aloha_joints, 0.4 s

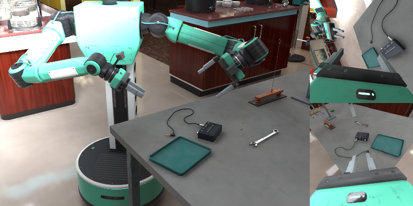R joints 68 11 -72 95 -99 48 -15, 543 222 968, 3 84 -54, 100 -1 3, 30. L joints 24 73 -6 88 124 -93 9, 525 490 1010, 14 -78 -61, 9 63 -77, 110. Torso joints 577. Camera 1692 390 1468, -90 -9 -43, -10 100 -1
[0.411, 1.267, -0.097, 1.543, 2.156, -1.618, 0.151, 1.00, 1.195, 0.185, -1.262, 1.652, -1.731, 0.830, -0.270, 0.27, 0.577]

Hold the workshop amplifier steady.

[0.644, 1.182, -0.348, 1.352, 2.089, -1.778, 0.637, 1.00, 1.166, 0.053, -1.326, 1.555, -1.871, 0.777, -0.164, 0.27, 0.577]
